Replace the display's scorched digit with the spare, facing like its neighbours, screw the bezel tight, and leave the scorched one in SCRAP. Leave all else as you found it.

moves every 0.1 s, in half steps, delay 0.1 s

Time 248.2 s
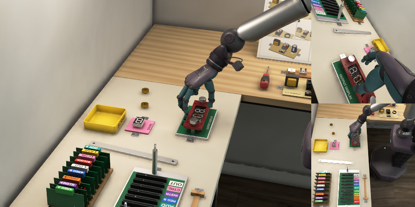C529 R538703613501600500403501475072t515503625i524590625m506591625r490540566l479539560e636602616

R505508512501566502500
R505508509501562502500
R503510510501556502500
R503514510501540502500
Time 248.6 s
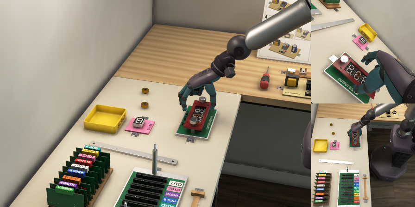C529 R539704615501600500401501514072t515503625i524590625m506591625r490540566l479539560e638600607

R503518510
R504520507
R504520505
R503518500
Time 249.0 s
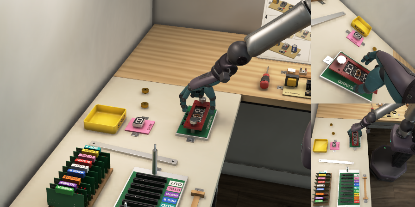C529 R539707617500600500404500527072t515503625i524590625m506591625r490540566l479539560e636601603

R503516500
R503512500
hold
R501502502
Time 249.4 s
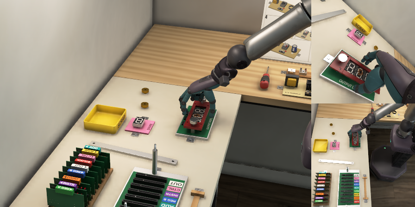C529 R539710617500600500404500527072t515503625i524590625m506591625r490540566l479539560e633601602

hold
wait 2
Rt500504500i500494500m500495500
hold
Rt500504500i500494500m500495500
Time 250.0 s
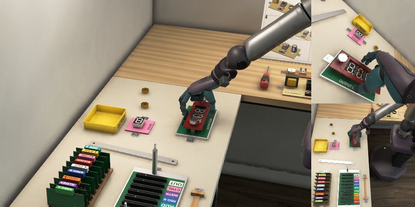C529 R539711617500600500404500527071t515504625i524589625m506590625r490540566l479539560e633601602

Rt500504500i500494500m500495500
Rt500504500i500495500m500495500
Rt500504500i500495500m500495500
Rt500504500i499500500m500495500
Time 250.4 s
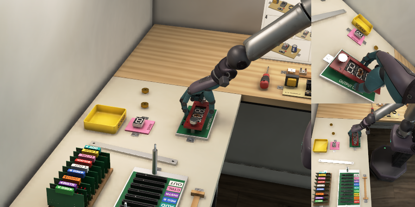C529 R539711617500600500404500527058t515509625i524582625m506583625r490540566l479539560e633601602

Rt500499500m500498500
Rt500506500i499496500m500497499l500500499
Rt501513499i500493500m500494499r500500497l500500497
Rt501518498i500491499m500492498l501500497
R503494500m500492498r500500497
R503488500t501518498i499489499m500490498r500500497l501501497
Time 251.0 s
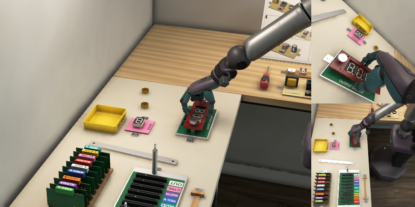C529 R539711617500600500404500527053t515512625i524580625m506580625r490540563l479539558e633601602

R503484500
R503484500r500500497
R503488500i499490499r500500497l500500498
hold
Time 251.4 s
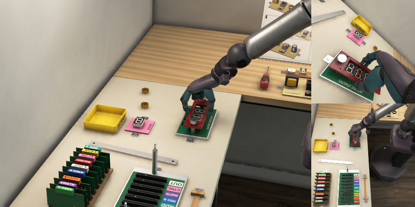C529 R539709617500600500404500527053t515512625i524579626m507580625r490540560l479540555e634601603

Rr500501497l500500498
hold
hold
R503486500r499501499l500501499
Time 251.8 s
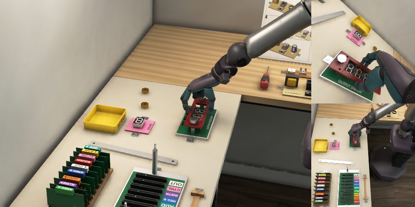C529 R539708617500600500404500527053t515512625i524579626m507580625r491541557l479540552e635601603

R502474496
R501464479
R500464453r500501499l500501499
R498474419503500500500
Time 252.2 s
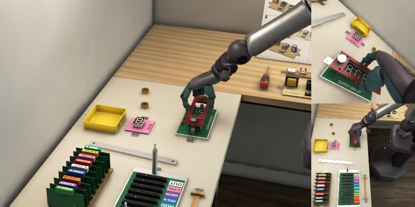C529 R539705616500600500404500527053t515512625i524579626m507580625r490542557l479541552e637600603

R497486389504500499500
R495496372506500498500
R495502365506500498500
R496514369
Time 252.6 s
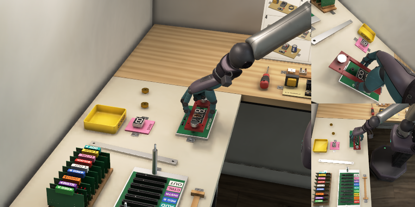C529 R538702599501600502404500527053t515512625i524579626m507580625r490542556l478542551e638600599

R495526377504500499500
R497542399
R497552424
R500552456
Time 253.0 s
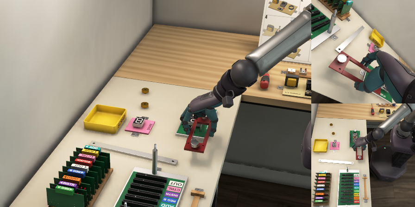C529 R537706578502600505404500527053t515512625i524579626m507580625r490542556l478542551e632602592

R502544480500500500500
R502534496
R503528500
R503518500
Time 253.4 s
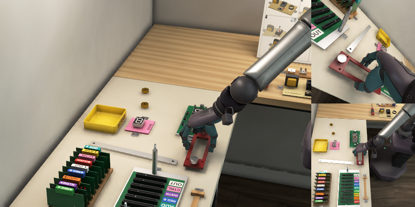C529 R537715573502600506404500527053t515512625i524579626m507580625r490542556l478542551e627604587

R503508500
hold
hold
Rt500509499i500495499m500495499
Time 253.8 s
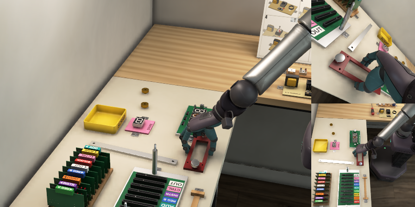C529 R537717572502600506404500527053t515512625i524579626m507580625r490542556l478542551e625605585

Rt499500500i500499500m500499500
R501498502t500498500i500502500m500502500
R501494502t500496500i500505500m500505500
R501480502t500493500i500510500m500510500r500499502l500499501
R502466506t500493500r500498506l501497503
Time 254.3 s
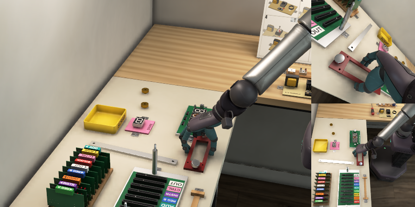C529 R537717572502600506404500527058t515509625i524582625m507582625r490542556l478542551e625605585

R503452523t500497500i500505500m500505500r500499505l501498505
R506444545498498501500r500499503
R507446577497500503500r500500502l500500502
R508456605496500501500t500501500r500500502l500501503
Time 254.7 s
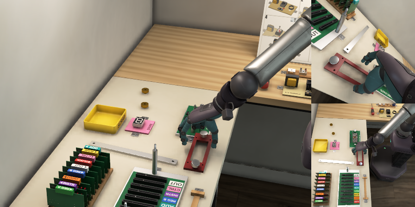C529 R537710576502600506404500527071t515503625i524590626m507590625r490541561l479539555e630603590

R509472627496500501500r500500502l500500503
R508486636496500501500r500500502l500500503
R509500637494502502500r500500502
R510510632r500500502
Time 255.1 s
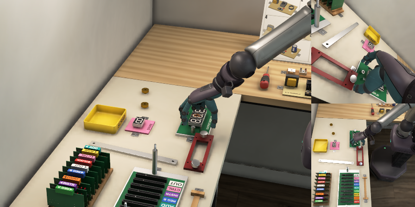C529 R538704595501600503404500527071t515504625i524590626m507590625r490541563l478539558e636601598

R508526610497500503500r500500502
R508540582498500501500
R505544547
R505538522
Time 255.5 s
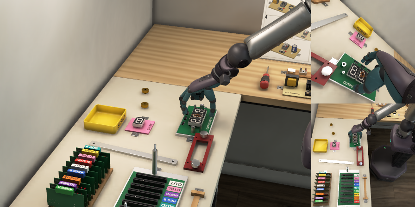C529 R539708614500600500404500527071t515504625i524590626m507590625r490541566l478539559e635601602

R502524506
hold
hold
hold
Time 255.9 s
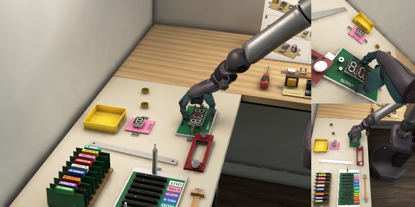C529 R539713617500600500404500527071t515504625i524590626m507590625r490541566l478539559e631602603

Rt500504500i500496500m500495500
hold
Rt500504500i500496500m500495500
Rt500504500i500495500m500495500
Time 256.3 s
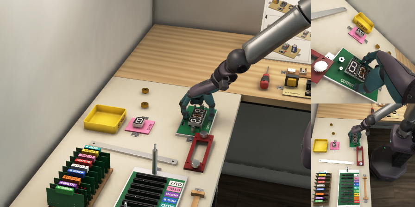C529 R539714617500600500404500527064t515507625i524586626m507586625r490541566l478539559e631602603

Rt500504500m500495500
Rt500504500i500495500m500495500
Rt500504500i500495500m500495500
Rt500504500i500495500m500495500
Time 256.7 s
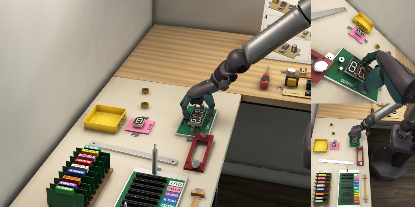C529 R539714617500600500404500527054t515511625i524581626m507580625r490541566l478539559e631602603

Rt500504500i500495500m500495500
Rt500504500i500495500m500495500
Rt500504500i500495500m500495500
Rt500504500i500494500m499500500
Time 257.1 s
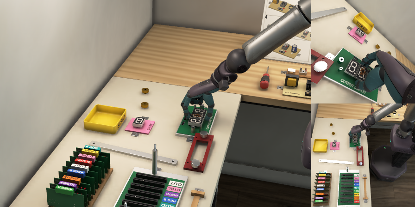C529 R539713617500600500404500527044t515516625i524575626m507575626r490541566l478539559e631602603

Rt500505500i500500499
Rt500501499i500498499m500498499
Rt501514497i499492498m500490497r500500499l501500499
Rt502526493i498484497m500484495r500500497l501500497
Rt503535489i498479495m499480493
R503492500r500500497
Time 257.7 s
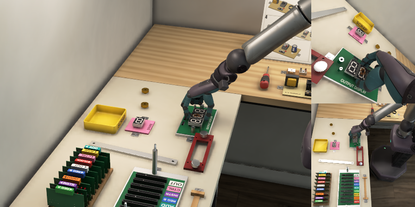C529 R539714617500600500404500527039t515520624i524574625m506574625r490541565l479539558e631602603

R503488500t503535488r500500497l500500498
R503484500l500500498
R503478500m500481493r500500497l501501498
R503466500r500500497l501501498
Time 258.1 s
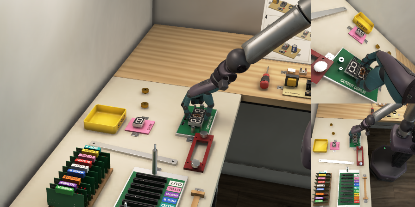C529 R539713617501600500404501527038t515521624i524573625m506574625r490540561l479539555e631602603

R501458502
R487448503500502500500r500501497l500500498
R469440500498508501500
R436444498500516500500
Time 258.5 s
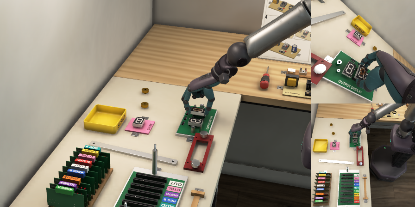C529 R539707617500600500404500528038t515520624i525573625m507573625r491541558l479540553e635601603

R405454498500524500500r499501499l500501499
R378472497500528500500
R364486495500532500500
R360494496500532500500t504535488r500501499l500501499
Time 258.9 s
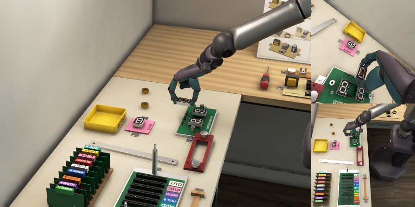C529 R525699616501600500408501539038t515520624i525573625m507573625r490542557l479541551e628603602

R358498495501534502500
R360498496501534502500
R360498496501534502500
R358498495500532503500
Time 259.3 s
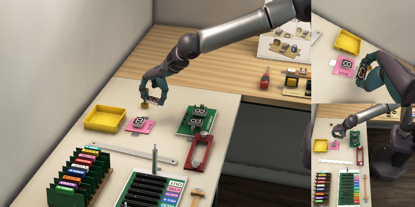C529 R500698616501600500417501556038t515520624i525573625m507573625r490543556l478542550e606612597

R361500495500532503500
R374508495500530503500
R388520496501526502500
R418530498501520502500
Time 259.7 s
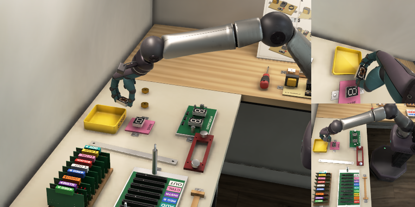C529 R476699615501600500430501571038t515520624i525573625m507573625r490543556l478542550e585631594

R448536499500512503500
R476528499500506503500
hold
R498504501
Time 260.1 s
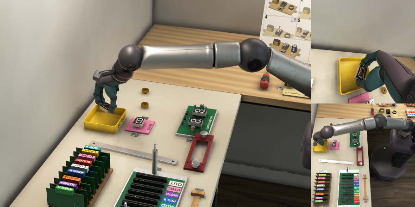C529 R465705614501600500436501577038t515520624i525573625m507573625r490543556l478542550e574649594

hold
hold
hold
R503512500t504532489i497482495m499483494
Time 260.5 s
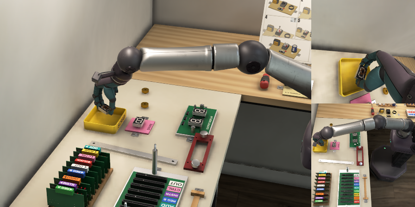C529 R464706614500600500437500577038t515520624i525573625m507573625r490543556l478542550e573650594

R503526500t504528492i497484496m499485495
R503542500t503525494i498486497m499486496
R503546500t502522494i499487497m499487496
R503540500t501521495m499489497
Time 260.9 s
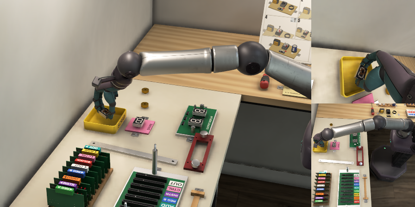C529 R464711614501600500437500577038t516520624i524573625m507573625r490543556l478542550e573651594

R503530500t501520495i499488498
Rt501519496i498489498m500490497
hold
Rt501518496i499490498m500491497
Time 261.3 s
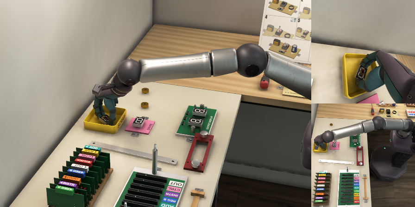C529 R464716614500600500437500577039t516519624i524573625m506573625r490543556l478542550e572652594

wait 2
Rt500509499i499495499m500496499
Rt500500501i499500500m500500501
R503496500t500498500i500502500m500502500
R503492500t500497500i500504500m500504500
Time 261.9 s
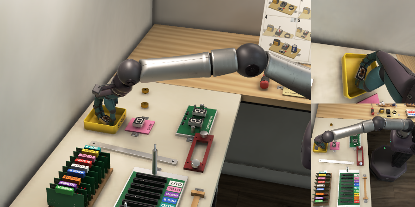C529 R464716614500600500437500577041t516517625i523573625m507573626r490543556l478542550e572652594

R503482500t500491499i500511500m500511499r500499502l500499501
R504468502500498500500t500484500i500517500m500517500r500498506l501498505
R504456502500496500500t499487500i500514500r500499505l500499504
R507448502500490500500t499493500r500499503l501498504
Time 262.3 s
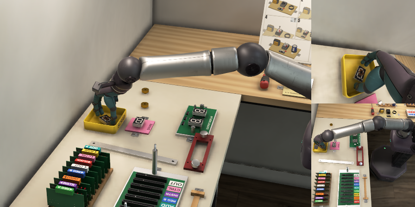C529 R464713614501600500436500577067t516506625i524587626m507587626r490541559l479540553e573651594

R516450500500470500500r500500502l500499504
R528458500500442500500r500500502l500499504
R542468497498412501500r500500502l500500503
R553478495498390501500r500500502
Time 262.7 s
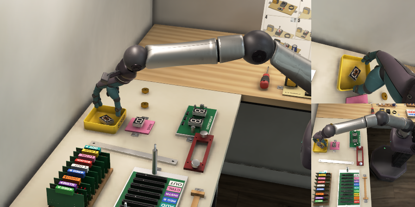C529 R467705614501600500421501562075t515502624i524592626m507592626r490541562l478539558e577643596

R556486493498378501500r500500502l501500501
R558490491498372501500r500500502
R555492491498372501500r500500502
R556492493497370503500
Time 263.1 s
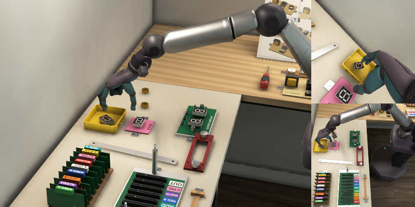C529 R476704613502600501400502496075t515502624i524592626m507592626r490541565l479539559e588629614

R556494493497370503500
R556500495497372503500
R553508498496378501500
R548516499497388500500
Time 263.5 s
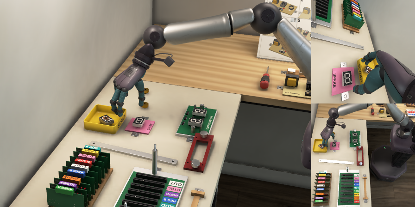C529 R485703611500600502430501429075t515502624i524592626m507592626r490541566l479539559e590635636

R538524499496416498500
R527526498499444498500
R516520500499472498500
R508510501499488498500
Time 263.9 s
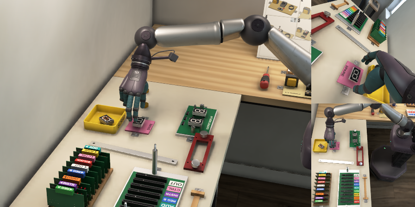C529 R491707611499600500470500405075t515502624i524592626m507592626r490541566l479539559e584647640

hold
hold
hold
R504508502t500505500i500496500m500495500
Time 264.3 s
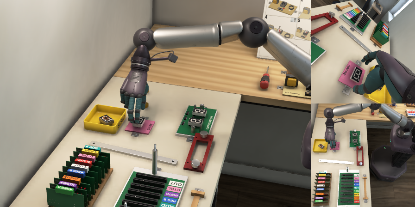C529 R491708611500600500473500404075t515502624i524592626m507592626r490541566l479539559e583649640

R504518502
R504526502t500505500i500496500m500495500
R503530500t500505500i500496500m500495500
R503528500i500496500m500495500
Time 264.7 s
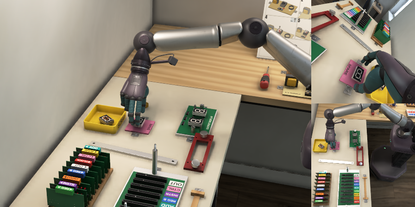C529 R491711611500600500473500404065t515507624i523587626m507587626r490541566l479539559e583650641

R501524502t500504500i500496500m500495500
R501514502t500504500i500495500m500495500
R503506500t500504500m500495500
Rt500504500i500495500m500495500
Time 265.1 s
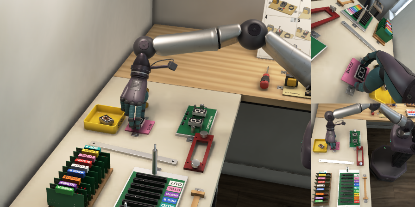C529 R491715611500600500473500404054t515512624i523582626m507580626r490541566l479539559e582651641

Rt500504500i500495500m500494500
Rt500504500i500495500m500494500
Rt500504500i500495500m500494500
Rt500504500i500495500m500494500
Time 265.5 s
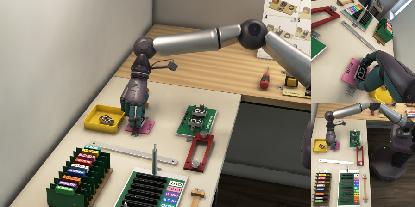C529 R491715611500600500473500404044t515516624i523576626m507573626r490541566l479539559e582651641

Rt500499500i500495500m500499500
Ri500494500m500500499
R503496500t500506499i500497499m500495498
R504484502t501522496i499493498m499489497r500500498l500500498
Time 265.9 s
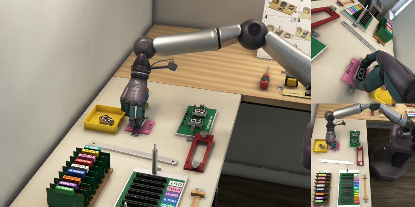C529 R491715611500600500473500404042t515514625i524571626m507572625r490541566l479539559e582651641

R507468502500502500500t503534491i499488496m499484495r500500497
R518450503500516500500t503537489i498485496m499483494l501500497
R535440505500532500500i498483495m499482493r500500497
R560440507500554500500i498483496r500500497l501501497
